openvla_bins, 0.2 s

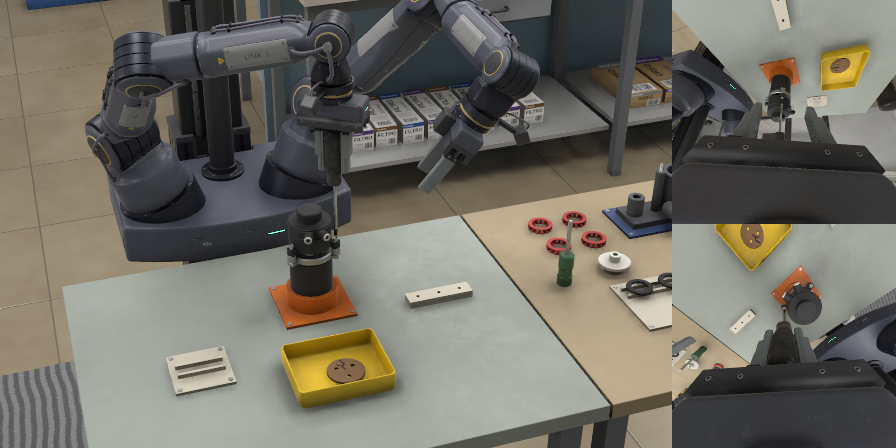R -3 -101 1814, 2 85 52, -95 -15 28, 29. L 151 -82 1816, -55 70 46, -5 52 -85, 61. Base. Camera 1146, -2 -85 -52

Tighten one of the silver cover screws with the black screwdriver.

128 131 130 127 93 105 43 128 128 128 128 128 128 141 128 128 128
